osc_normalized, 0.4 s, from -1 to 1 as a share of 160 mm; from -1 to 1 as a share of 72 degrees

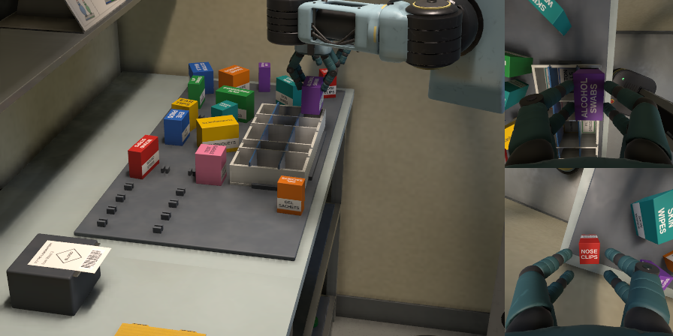R 552 -340 114, 1 0 -100, 72 69 1, 44, tips 19 -30 131, 19 30 131, -19 31 131, -19 -31 131. L 468 -106 138, 6 -14 -99, -94 -35 0, 39, tips 19 27 130, 19 -28 131, -19 -27 131, -19 28 131. Base. Camera -385 1480 810, 48 -75 -45, -84 -54 0

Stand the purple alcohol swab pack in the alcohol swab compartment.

[0.000, 0.000, 0.000, 0.000, 0.000, 0.000, 0.19, 0.000, 0.000, 0.000, 0.000, 0.000, 0.000, 0.000, 0.000, 0.000, 0.000, 0.000, 0.000, 0.009, 0.006, -0.226, 0.000, 0.000, 0.000, 0.58, 0.000, 0.000, 0.000, 0.000, 0.000, 0.000, 0.000, 0.000, 0.000, 0.000, 0.000, 0.000, 0.000, 0.000, 0.000]
